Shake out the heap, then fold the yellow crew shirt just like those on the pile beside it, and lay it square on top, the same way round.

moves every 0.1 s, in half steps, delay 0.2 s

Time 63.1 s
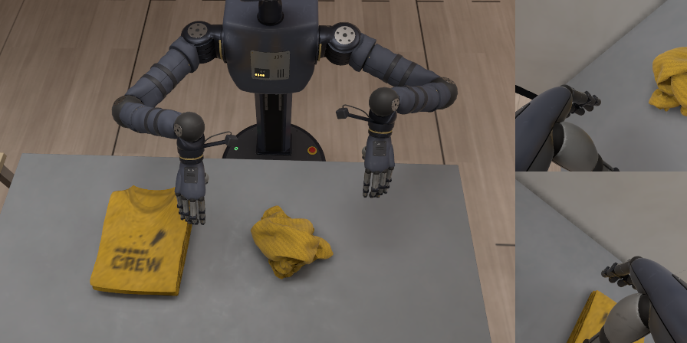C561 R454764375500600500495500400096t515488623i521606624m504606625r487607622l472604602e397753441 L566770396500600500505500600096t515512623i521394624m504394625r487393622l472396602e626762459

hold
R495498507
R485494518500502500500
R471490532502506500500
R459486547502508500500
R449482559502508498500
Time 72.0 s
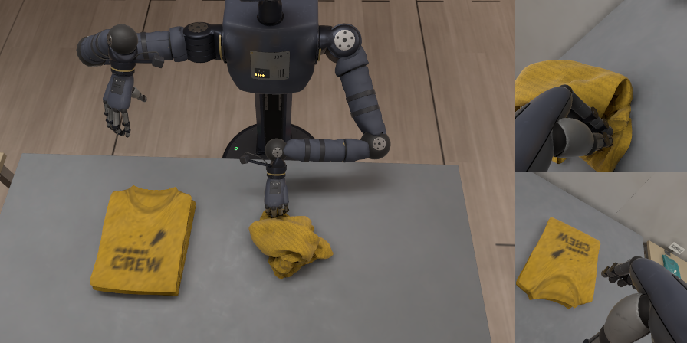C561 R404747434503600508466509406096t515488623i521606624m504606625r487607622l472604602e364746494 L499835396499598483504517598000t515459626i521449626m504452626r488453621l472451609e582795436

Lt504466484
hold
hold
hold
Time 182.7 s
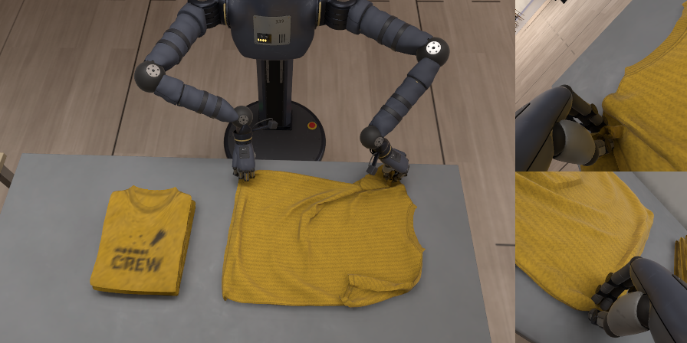C561 R481839436500600500504500400005t515537625i521556626m504556625r487552622l472554610e409753473 L602836428500600500403500525003t515464625i521447626m504444625r487443622l472442610e624753491

Rt500505499i500492498m500493499 Lm500506499r501505500l500506500
Rt500506498i500495499m501497499 Lt500494499m500502499r500505500
Rt501519493i499490496m501495497 Lt501481495i499508497m500503498r500504500
Rt503531487i499484493m501492495 Lt503470488i498514494m501505496
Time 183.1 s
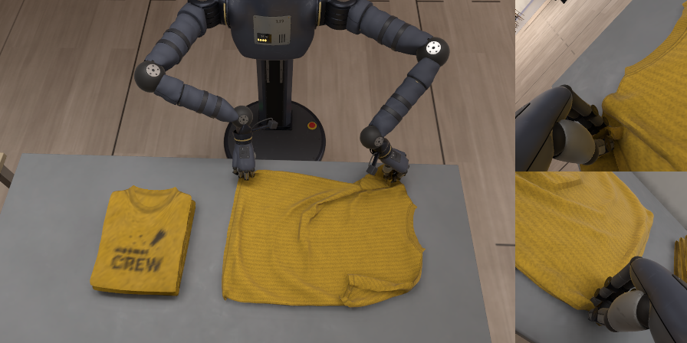C561 R481839436500600499504499400002t515537626i521553626m503553626r487547622l472549609e409753473 L602836428500600500403500525001t515465625i522448626m504449626r488449622l472449610e624753491

Rt504538482i498480491m501490494 Lt504464483i497519491m501509495
Li497520491
Ri494482492
Ri496481491
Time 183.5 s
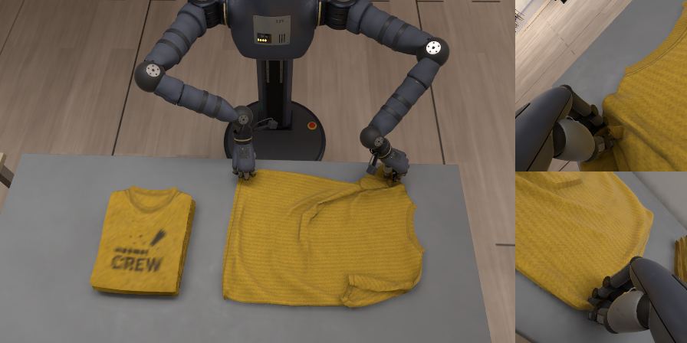C561 R481839436500600500504500400000t516537626i525552626m504553626r487547622l472549609e409753473 L602836428500600500403500525000t516461625i522447626m504449625r488453622l472451610e624753491

hold
R498504500i498480491
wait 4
R498502500 L498494500500504500500
R498500500e500500502 L498488500500506500500e503488505
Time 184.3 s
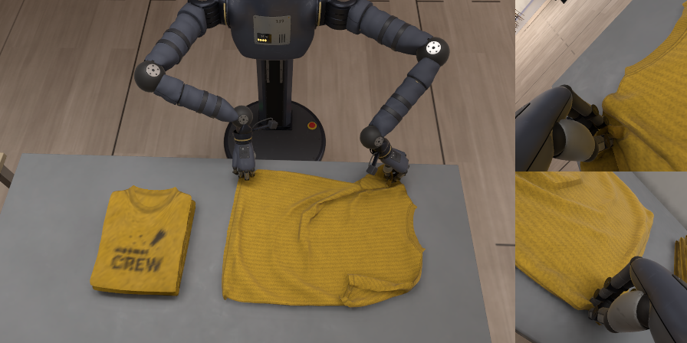C561 R481839436500600500504500400000t515538626i521552626m504554626r487547622l472549609e409753473 L602836428500600500403500525000t516460625i523447626m504449625r488453622l472451610e624753491

R498498502e500492500 L500480502500510500500
R498494502500502500500e500492500 L497474506500514500500
R500490502 L497470510500516500500
R499490504 L496470512500518500500
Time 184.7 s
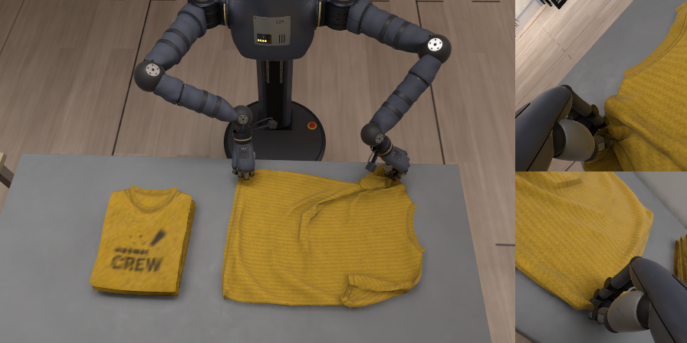C561 R481838436500600500504500400000t515538626i521552626m504554626r487547622l472549609e409752474 L602833428500600500405500531000t516460625i523447626m504449625r488453622l472451610e625751492

R497490504 L494470513500520500500
R497490504500502500500 L492472515502520500500
R497490504 L492474517500522500500
R495492503 L491476521500524500500
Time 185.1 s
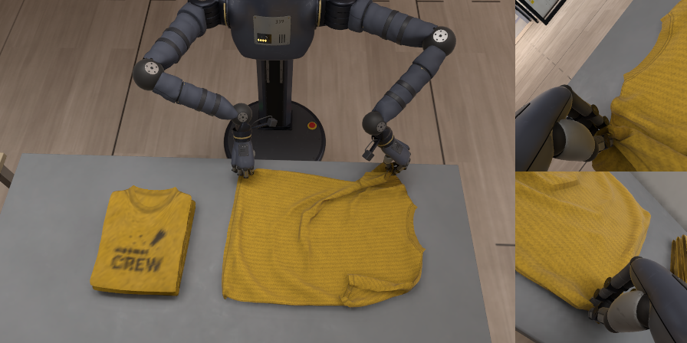C561 R480836437500600500503500400000t515538626i521552626m504554626r487547622l472549609e409751474 L601827431500600500410500544000t516460625i523446626m504449625r488453622l472451610e628749497

R495494505500502500500 L488478527500526500500
R495494507 L485480532500530500500
R493494507500502500500 L482482538500532500500
R493494507500504500500 L482484540500534502500
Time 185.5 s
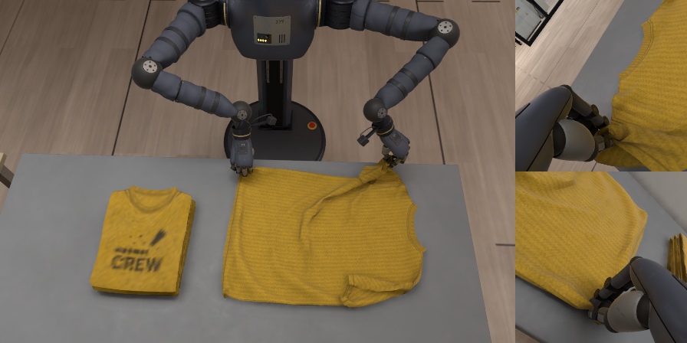C561 R480835438500600500502500400000t515539626i521552626m504554626r487547622l472549609e408750474 L599821436500600500421500561000t516460625i523446626m504449625r488453622l472451610e632748505

R495496507 L482486540500534502500
R495498507500502500500 L482488540500532500500
R493500507500502500500 L482494538500532500500
R493500507500502500500 L483500536502532500500
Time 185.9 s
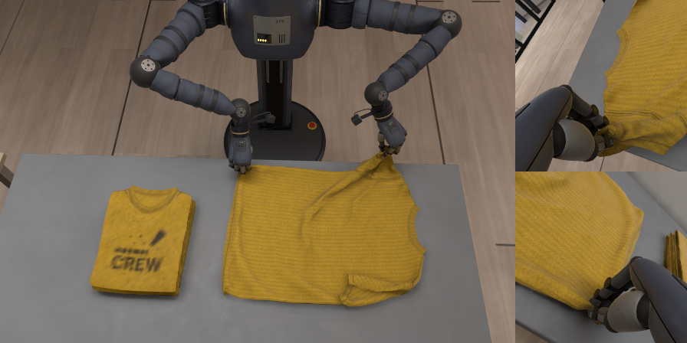C561 R478834439500600500500500400000t515539626i521552626m504554626r487547622l472549609e406749475 L595818445500600500439500579000t516460625i523446626m504449625r488453622l472451610e637750517

R493500507502502500500 L485504534502530500500
R493500505502502500500 L487506533500530500500
R495500505500502500500 L487510533500530500500
R495500507500504500500 L486512530500530502500
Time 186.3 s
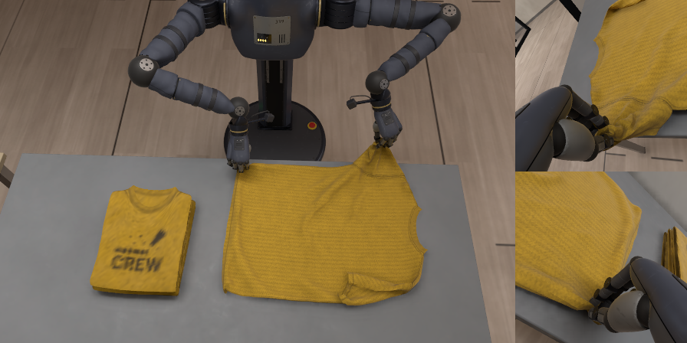C561 R477834441500600500498500400000t515539626i521552626m504554626r487547622l472549609e405749476 L591818453500600500459500591000t516460625i523446627m504449625r488453622l472451610e640754528

R495500507 L488514527500526502500
R495500505 L491514523500522500500
R495500503 L494512517500518500500
R498500502500502500500 L494508511500512500500
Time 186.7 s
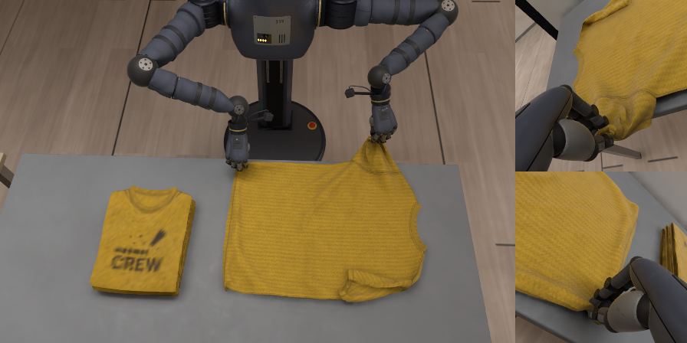C561 R476834442500600500496500400000t515539626i521552626m504554626r487547622l472549609e404749476 L589821459500600500479500598000t517460625i523446627m504449625r488453622l472451610e641757538

L497504506500506500500
hold
hold
hold
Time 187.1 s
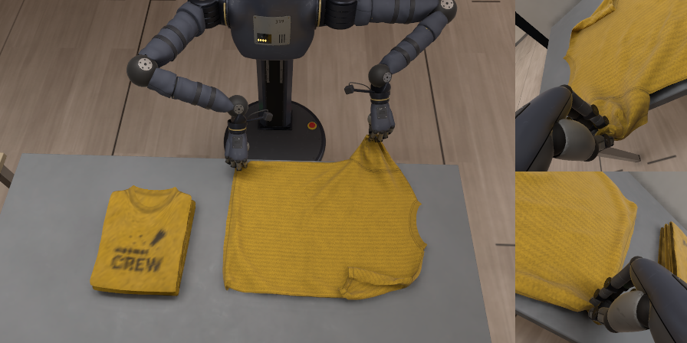C561 R475834442500600500495500400000t515539626i521552626m504554626r487547622l472549609e404750476 L588822461500600500487500599000t517460625i523446627m504450625r488453622l472451610e641758542

hold
R498496500 L500494498
R498494498 L501488494502502500500
R499490494 L499478490
R499488492502500500500 L500472486500504500500
R497486490504500501500 L499468478
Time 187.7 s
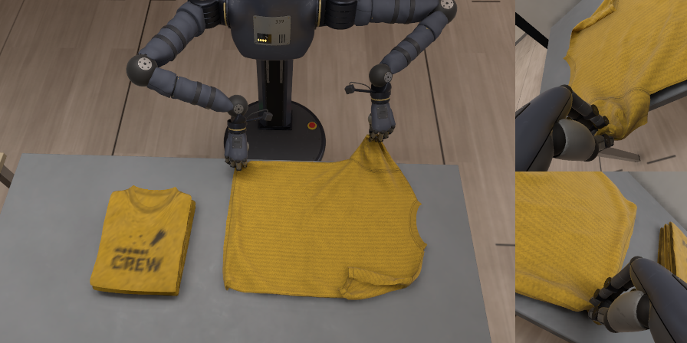C561 R475833442500600500495500400000t515539626i521552626m504554626r487547622l472549609e404749477 L588821460500600500488500599000t517460625i523446627m504450625r488453622l472451610e641758541

R497484490 L500466474500504500500
R498484488502500498500 L501466468500506500500
R498484486504500499500 L501468466500506500500
R496484483504500501500 L499470464500504500500
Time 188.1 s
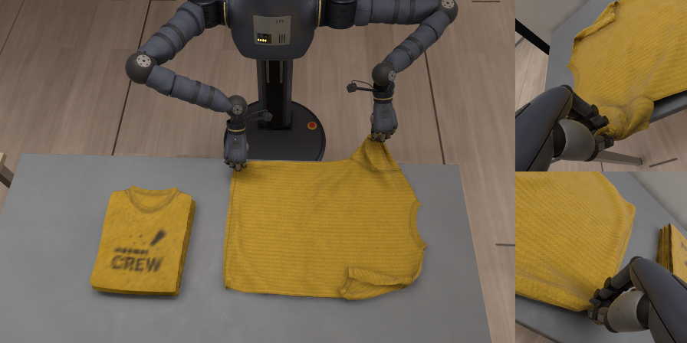C561 R475830440500600502495502400000t515539626i521552626m504554626r487547622l472549609e404747477 L588814456500600500490500600000t517460625i523446627m504450625r488453622l472451610e641757539

R498484484504500501500 L499472462500504500500
R498486484504500501500 L500476458500504500500
R497486479506500499500 L499478451500504500500
R497484477506500499500 L500478445502504500500
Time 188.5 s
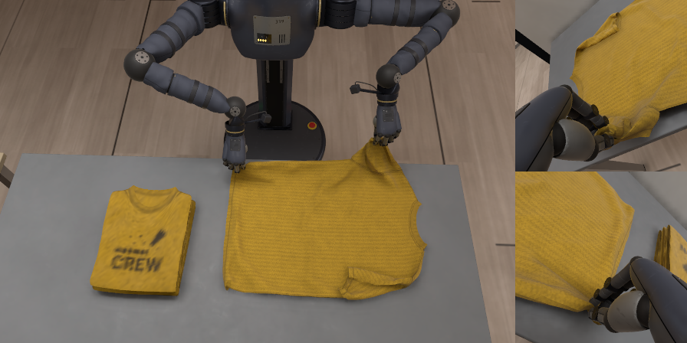C561 R474827437500600505495505400000t515539626i521552626m504554626r487547622l472549609e403744477 L588808448500600501494499600000t517460625i523446627m504450625r488453622l472451610e641754532

R497484475506500501500 L498478441
R497486475506500501500 L499480439502502500500
R497488475506500499500 L499484437502504500500e483472449
R497490475506498499500e508490497 L499488437502504500500
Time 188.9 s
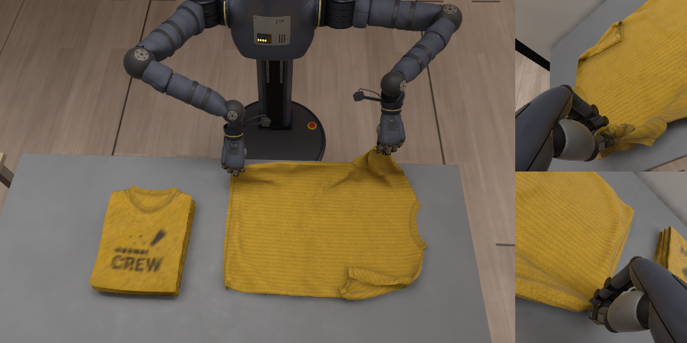C561 R474823432500600510495510401000t515539626i521552626m504554626r487547622l472549609e404742477 L587803436500600502496498600000t517460625i523446627m504450625r488453622l472451610e639750522

R497492477508500499500 L499490439500504498500
R499496480508500499500 L498500443502504498500
R501502480508500499500 L498506445504502501500
R499504480508500499500 L498512445504502501500
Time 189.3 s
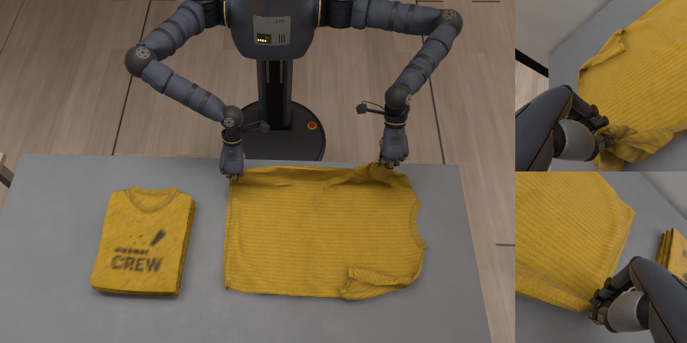C561 R473821427501599515495515401000t515539626i521552626m504553626r487547622l472549609e405740477 L587800422500600504499496600000t517460625i523446627m504450625r488453622l472451610e634745510

R499506480508500499500 L498516443502504500500
R499508480508500499500 L498520445502504500500
R501508482508500501500 L497524447504504501500
R500508484508500501500 L497526451504504501500
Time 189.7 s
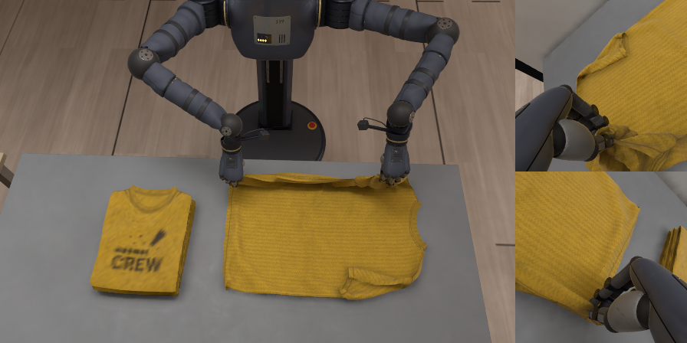C561 R473822422501598522496522403000t515539626i521552626m504553626r487547622l472549609e408741475 L587802409500600507502493600000t517460625i523446627m504450625r488453622l472451610e629743499

R498510484508500499500 L499526453504502499500
R498510486508500499500m500489495 L498526455
R500512488510500499500 L498528457502500500500
R500514488510500499500 L498534459504500501500
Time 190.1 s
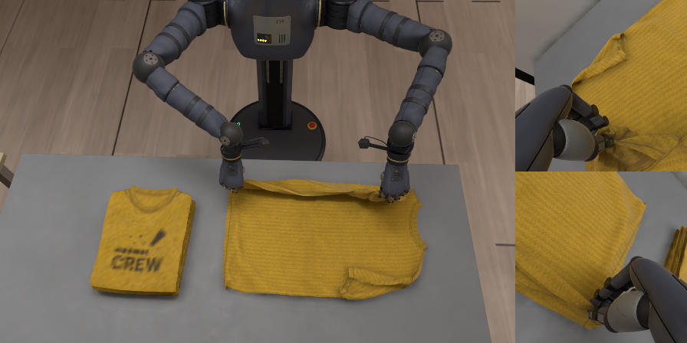C561 R473824419501596528496528404000t515539626i521552626m504553626r487547622l472549609e411744473 L586808398500599511504489599000t517460625i523446627m504450625r488453622l472451610e622745489

R500514488508500499500 L499538462504500499500
R499516490508500499500 L499540464504500499500
R501518490508500501500 L497542465e461520464
R501516492508500501500 L498542471502500500500
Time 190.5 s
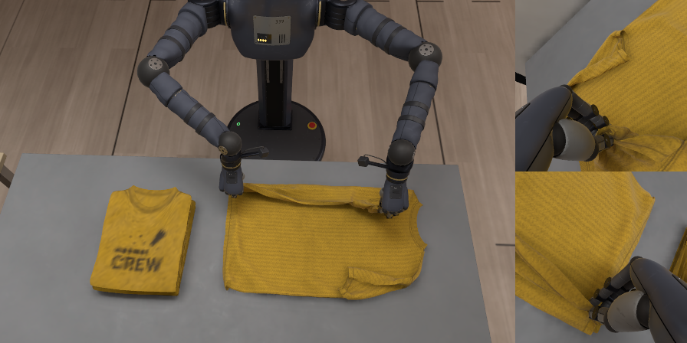C561 R473827416502594535496535407000t515539625i521552626m503552626r487547622l472549609e414747472 L586816389501599514504486599000t517460625i523446627m504450625r488453622l472451610e614749481

R501516494506500499500 L499536476502500500500
R501512496504500499500 L501528482502500500500
R500508498 L499520490
R500504500502500500500 L499510496500500498500
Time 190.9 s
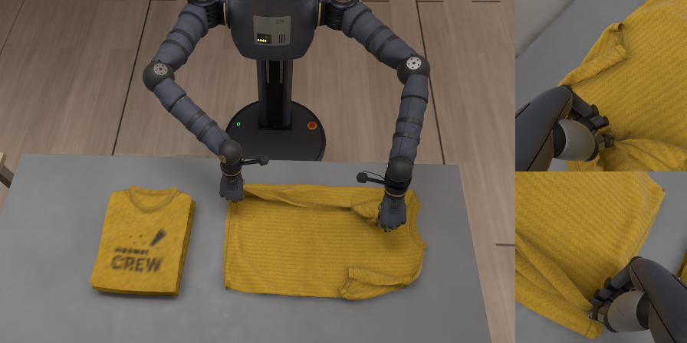C561 R473831414502591541496541409000t515539625i521552626m503552626r487547622l472549609e417750470 L585825383500599517505483598000t517460625i523446627m504450625r488453622l472451610e606754474

R500500500
hold
hold
hold
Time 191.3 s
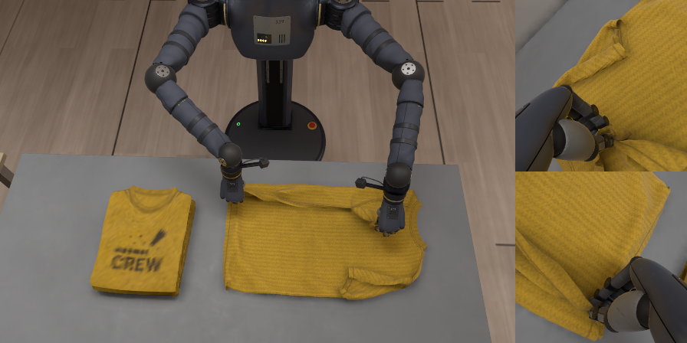C561 R473832414502591542496542410000t515539625i521552626m503552626r487547622l472549609e418751470 L585828381501598517505483598000t517460625i523446627m504450625r488453622l472451610e603756472

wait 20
L500500500
R500506498498500500500 L500508498
R501510496496500501500 L499518496
R501512496496500501500 L497524493
R501512496496500499500 L497524493
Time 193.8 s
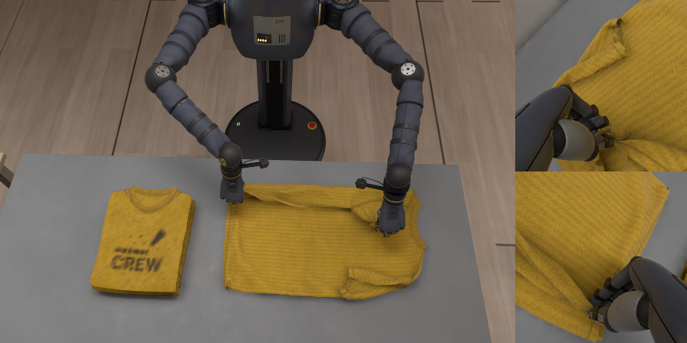C561 R473833414502591541496541409000t515539625i521552626m503552626r487547622l472549609e418752470 L585829381501598517504483598000t517460625i523446627m504450625r488453622l472451610e603757472

R499512496496500499500 L499522494
R498512498496500499500 L499520496
L498512498
R500502500498500500500
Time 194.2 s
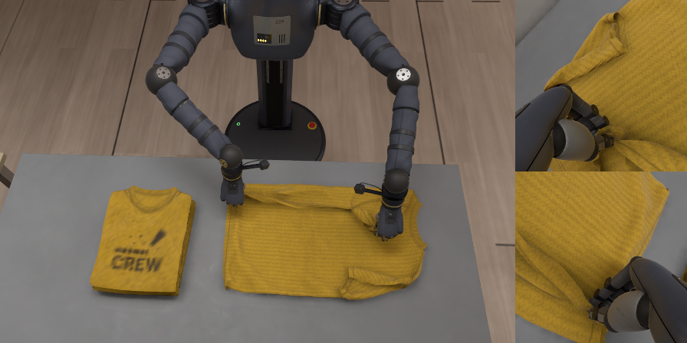C561 R473835412502592538496538408000t515539625i521552626m503552626r487547622l472549609e418753470 L585834379501598517505482598000t517460625i523446627m504450625r488453622l472451610e600760471

hold
hold
L500500500
R500500500498500500500t503530486i498485493m501493496r500503500l500503501 Lt502472487i497517493m501505497r499497500l499497500
R500500498496500501500t501510495i499500499m501505499r499510501l498512502 Lt500492495i498500499m500493500r499490501l498488501
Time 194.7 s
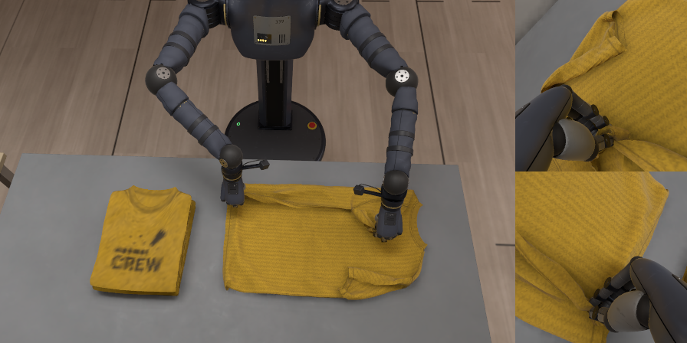C561 R473836412502593537496537407000t515539625i521553626m503552626r487547622l472549609e418753470 L585835379501598517504483598000t517460625i523446627m504450625r488453622l472451610e599761470

R498498498494500501500t500488499i500515499m501517500r499520501l499519501 L500500498498500502500t498513499i498487499m500483501r499480501l498478501
R500498498490500501500t500481500i501517500m501514500r500521500l500520500 L501500496t498519500i498484500m500479501r499477501l500481500
R500498500488500500500t500478500i501518499m501514500r501516500l501512499 L501500496496500499500t499522501i498483499m500484500r501485500
R500496498490500501500t500488500i500509500m500507500r501508499l501508499 L498498498t500512500i499491499r501492499l502494499
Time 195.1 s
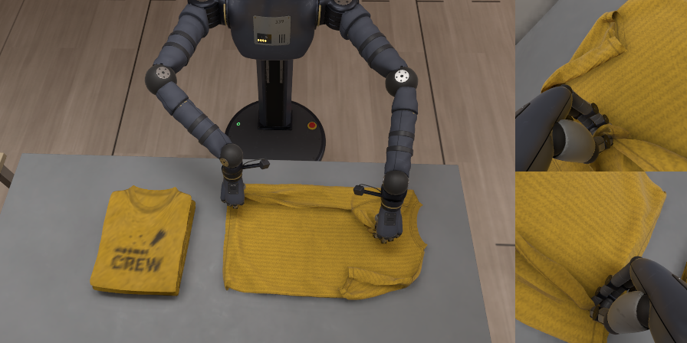C561 R473836412501594535496535406002t515540624i521557626m504558625r487556622l471559610e418753470 L585835379501599517505483598002t516460623i522443626m504443625r487444623l470440611e599762470

R500498498492500501500t500497500l501504499 L500498498498500500500t500503500m500498500l502496499
R500500500494500499500i500499500
R500500500 Lm500501500
Ll500499500
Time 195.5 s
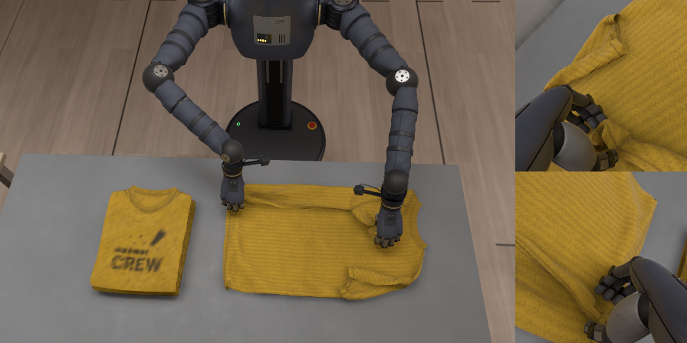C561 R473835411501596527496527404037t515520624i521573626m504572625r488572622l472573609e416751470 L585835378501599515505485599037t515480624i521428625m504427625r487428622l472427610e600762470

hold
hold
Li500501500
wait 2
R499500496498500502500 L499500496498500500500
R499500490496500501500 L499498490496500499500
R499498482492500499500 L498498484494500501500
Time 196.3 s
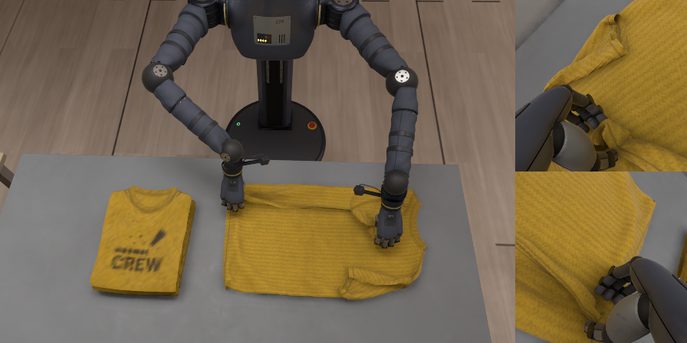C561 R473835411502597526496526404036t515521625i521572626m504572626r488572622l472574609e416751471 L585835378501599515505485599035t515479625i521429625m504428625r487427622l473425609e600762470

R499496478490500501500 L499496478492500501500
R500496474490500501500 L499494476490500501500
R500494472488500500500e506494499 L499492476488500500500
R498492471488500500500e508492497 L499490478488500500500
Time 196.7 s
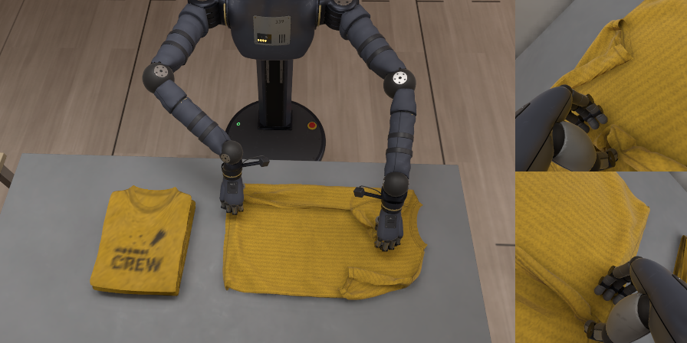C561 R473835407501598521495521402036t515521625i521572626m504572626r488572622l472574609e416752470 L584835374500599510505490599035t515479625i521429625m504428625r487427622l473425609e598763469

R498486471488500500500 L499486478488500500500
R498482473490500501500 L501480480488500500500
R498474473490500501500 L501472482488500500500
R495466475490500501500 L502466486488500500500e510480501
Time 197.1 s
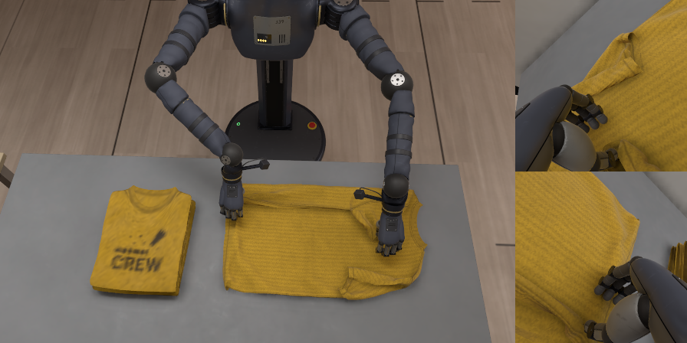C561 R473833401500599512496512401036t515521625i521572626m504572626r488572622l472574609e418751470 L584832368500600501505499600035t515479625i521429625m504428625r487427622l473425609e596764469

R495460475492500501500 L504462488490500501500
R491454475492500499500 L505454491490500501500
R490446474494500499500 L505448491488500500500
R485442476496500501500 L509446493490500501500
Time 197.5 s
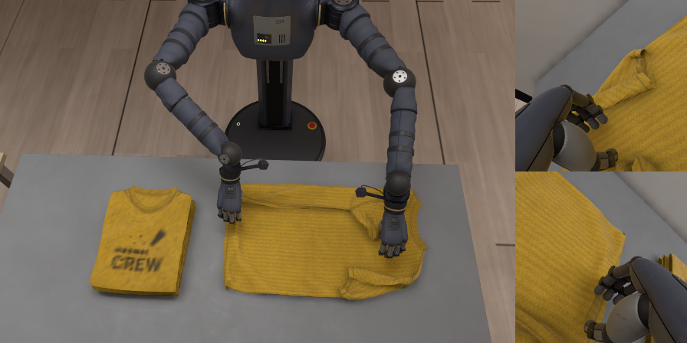C561 R472826394500600505496505400036t515521625i521572626m504572626r488572622l472574609e419748470 L585825365500600493505507600035t515479625i521429625m504428625r487427622l473425609e598760469

R485444480496500501500 L509450495492500501500
R488454486496500499500 L507460497494500501500
R491468491 L504470499496500499500
R497484495 L502484500498500500500
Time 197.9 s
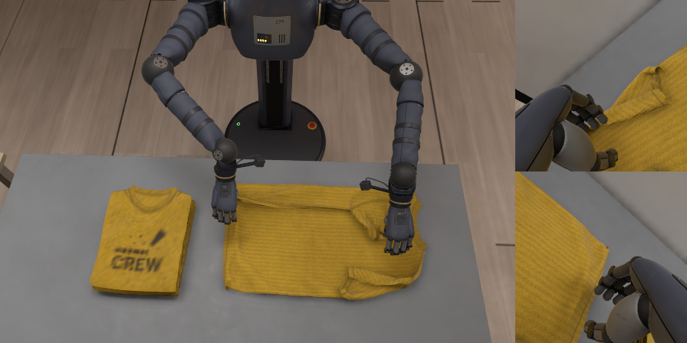C561 R469814389500600501496501400036t515521625i521572626m504572626r488572622l472574609e417743471 L586814363499599485505515599035t515479625i521429625m504428625r487427622l473425609e602756471

R498494498
R500500500
hold
R502502502
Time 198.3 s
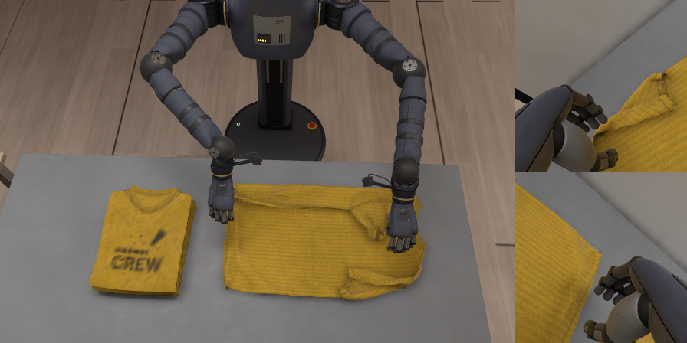C561 R468810388500600501496501400036t515521625i521572626m504572626r488572622l472574609e417741471 L587810362499599483505517598035t515479625i521429625m504428625r487427622l473425609e603754472

R502504512 L503506508502498500500
R503508525 L505512521502494500500e516486512
R503512539502500500500 L509516534504492501500
R505516551506500501500 L512520544506490501500
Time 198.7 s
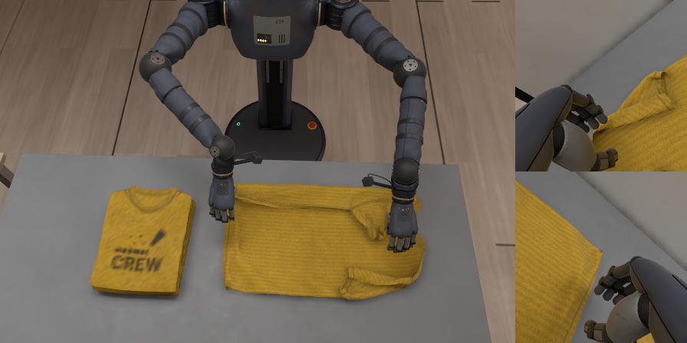C561 R468811389500600500496500400036t515521625i521572626m504572626r488572622l472574609e416741471 L587811364499599484503516599035t515479625i521429625m504428625r487427622l473425609e604754473

R508518560506500499500 L515526549508486499500
R509524564506500499500 L513532550510484499500
R507526562508500499500 L509532548510484501500
R508528556508500499500 L506532543510486501500
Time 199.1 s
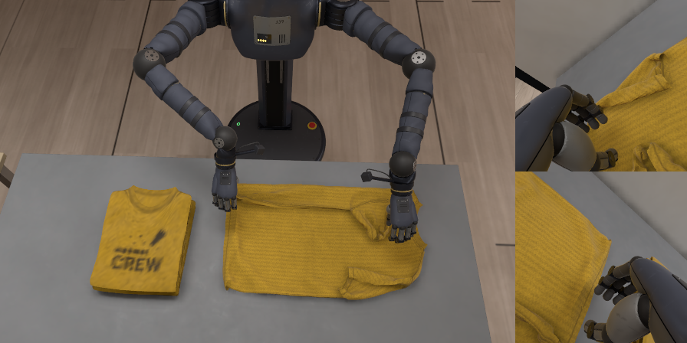C561 R470814401500600504496504400036t515521625i521572626m504572626r488572622l472574609e412740474 L590816373501599488494512599035t515479625i521429625m504428625r487427622l473425609e610751477

R511530552506500501500 L503532537508486501500
R511532550506500501500 L499534532506488501500
R509534548508500499500e502504498 L498536530506488501500e506500503
R510538546508500499500e500508498 L494536529506488501500
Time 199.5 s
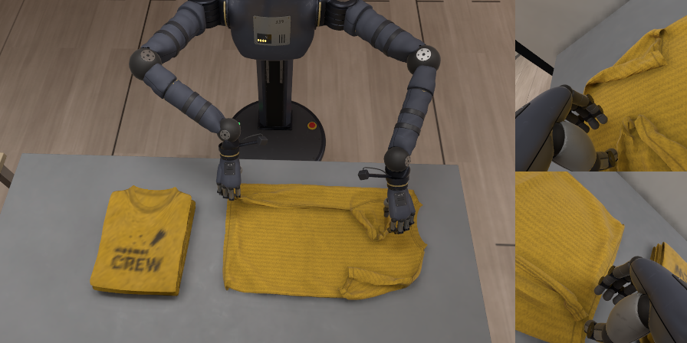C561 R472821414500600508496508400036t515521625i521572626m504572626r488572622l472574609e409741475 L591823383501600495483505598035t515479625i521429625m504428625r487427622l473425609e615751481

R512536542508500499500 L488534525504490501500
R509534536508500499500 L487534522504490501500
R507528523506500501500 L488526514504492501500
R504522515504500501500 L489518508504492501500
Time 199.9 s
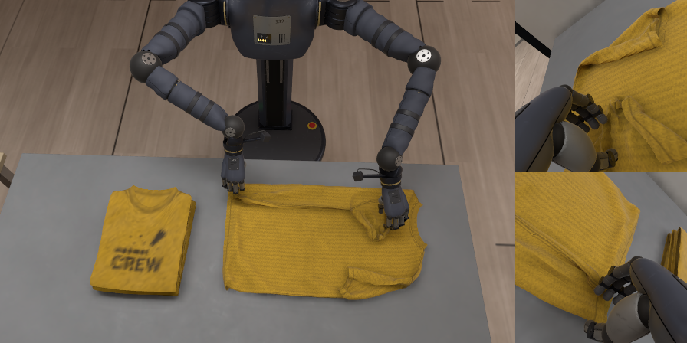C561 R474829424501599514496515401036t515521625i521572626m504572626r488572622l472574609e408744475 L590831389500600498475502597035t515479625i521429625m504428625r487427622l473425609e615752482

R503516505 L488510502
R500512498502500500500 L488508498
R499510496 L488506496
R501508494 L488506496
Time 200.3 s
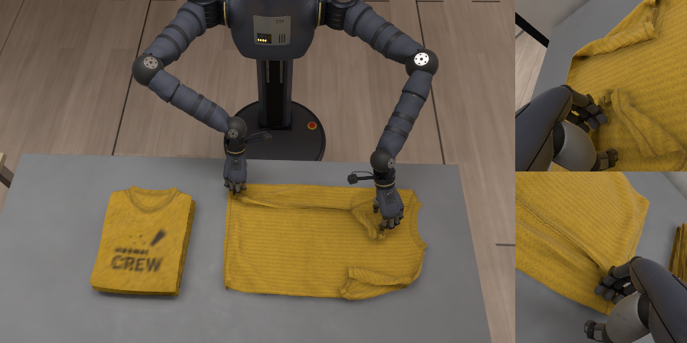C561 R475833426501599517495517402036t515521625i521572626m504572626r488572622l472574609e409746474 L587835391500600500470500595035t515479625i521429625m504428625r487427622l473425609e614754480

R501506492 L486504496
R499504492 L484502496
R497502490 L483502494
R498502488 L481502493
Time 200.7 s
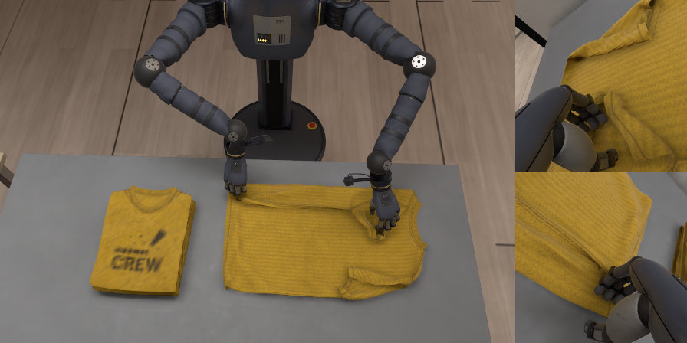C561 R475835425500598518495518402036t515521625i521572626m504572626r488572622l472574609e410747473 L584836390500600500470500595035t515479625i521429625m504428625r487427622l473425609e612755479

R498500484 L477500493
R499500480 L475500492
R497500477 L473500492
R497500475 L471500490
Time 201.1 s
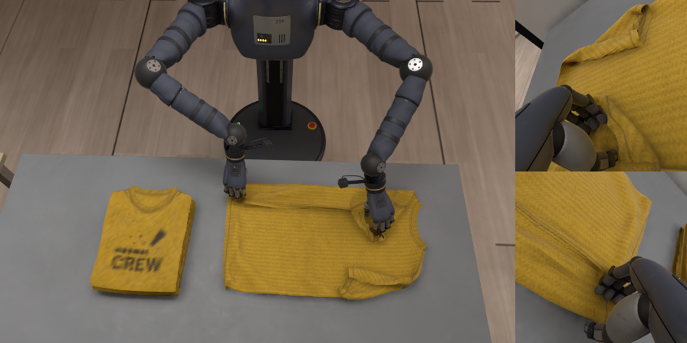C561 R475835421501598518495518402036t515521625i521572626m504572626r488572622l472574609e411748473 L580837388500600500470500595035t515479625i521429625m504428625r487427622l473425609e609755477

R497500475 L471500490e478494485
R497500477 L471500492
R497500477 L473500492
R499500480 L473502494
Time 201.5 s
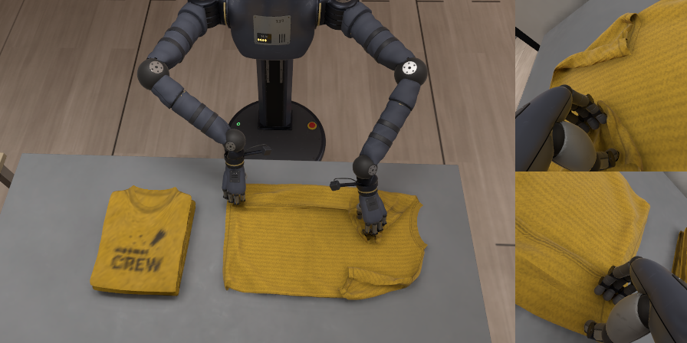C561 R474836416500598518495518402036t515521625i521572626m504572626r488572622l472574609e413749472 L573837386500600500470500595035t515479625i521429625m504428625r487427622l473425609e605755473

R499500480 L473500492
R497498477 L473500492
R497498477 L475500492
R497500479 L477500493
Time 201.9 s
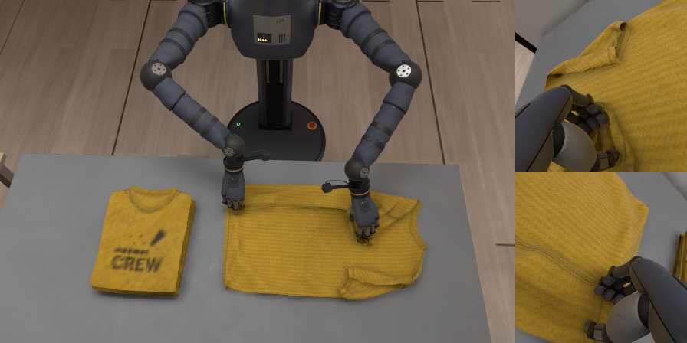C561 R474836411500598518495518402036t515521625i521572626m504572626r488572622l472574609e415750471 L567837384500600500470500595035t515479625i521429625m504428625r487427622l473425609e601756471

R497498479498500500500 L483496492500502500500
R499494482496500499500 L485492490500506500500
R498488484494500499500 L488484488500508500500
R498480484494500501500 L492476489500508500500
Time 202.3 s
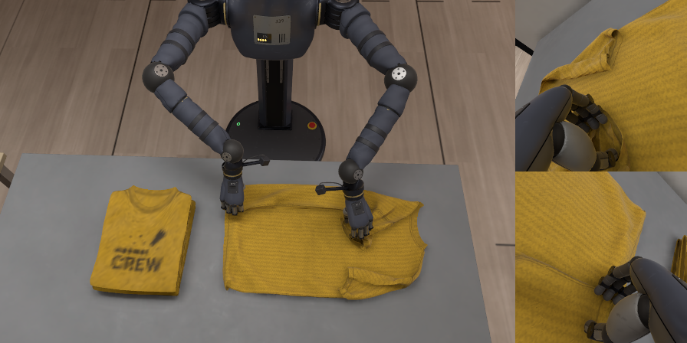C561 R473835406501599517495517402036t515521625i521572625m504572626r488572622l472574609e416751470 L563836382500600501471500596035t515479625i521429625m504428625r487427622l473425609e597757469

R497474481494500501500 L492470489500508500500
R499472482494500499500 L493468489498508500500
R497472479494500499500 L495468489500508500500
R495472479494500501500 L497470490500508500500
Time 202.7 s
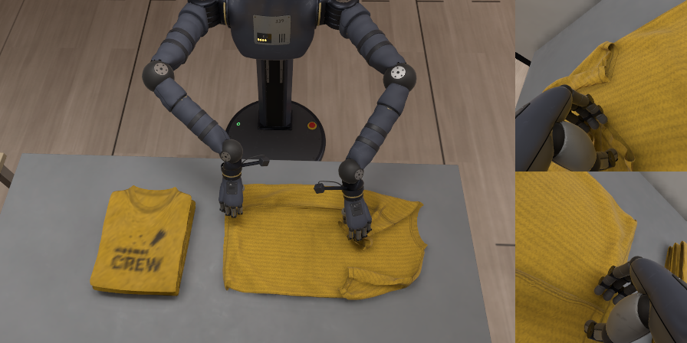C561 R473831402501599512495512401036t515521625i521572626m504572626r488572622l472574609e417749470 L561831380500600500477500597035t515479625i521429625m504428625r487427622l473425609e596755468

R495470475494500501500 L498470488500508500500e496484499
R498470473492500501500 L500468486500508500500e496482499
R498468471492500501500 L500468488500508500500
R494468469492500499500 L500468488500508500500
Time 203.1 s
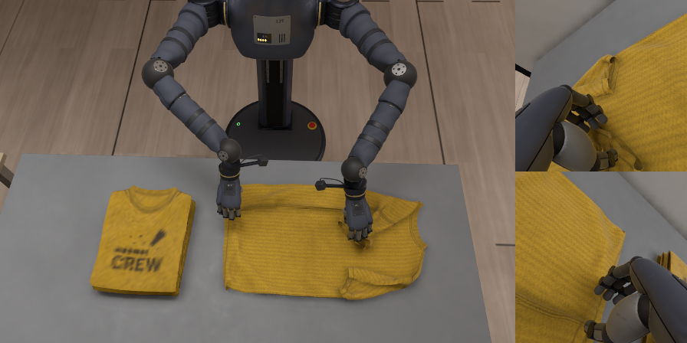C561 R472824397500600508495508400036t515521625i521572625m504572626r488572622l472574609e417747470 L560824377500600500483500599035t515479625i521429625m504428625r487427622l473425609e596752468

R494470471494500499500 L500470488500506500500
R495474475494500501500 L499474490500506500500
R499478480 L499480494
R498484486496500499500 L501484496500502500500
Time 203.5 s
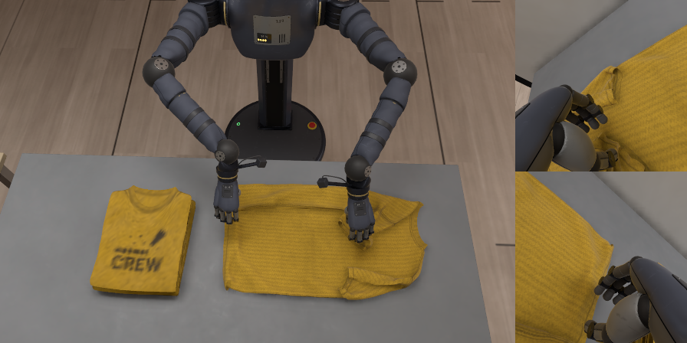C561 R471818390500600502495502400036t515521625i521572626m504572626r488572622l472574609e418745470 L560818374500600500489500599035t515479625i521429625m504428625r487427622l473425609e595750468

R499492494
hold
hold
L500500500
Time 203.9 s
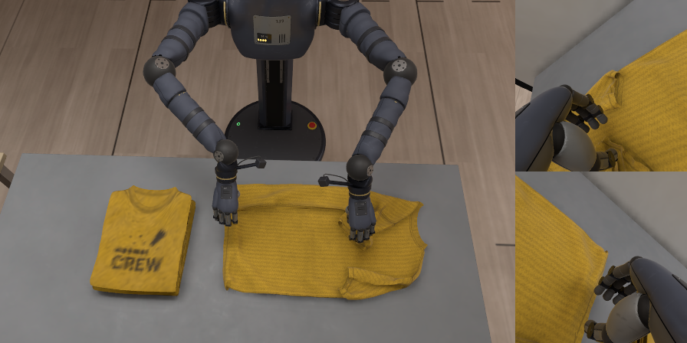C561 R470815388500600500496500400036t515521625i521572626m504572626r488572622l472574609e419744470 L560815374500600500490500600035t515479625i521429625m504428625r487427622l473425609e595749468

R500500502 L500500502
R501498506 L499500506 B502500500
R501498508 L501498508 B504500500
R501500510 L501500510 B506500500
R500502514 L500502514 B507500500
R500500516 L502500516 B509500500
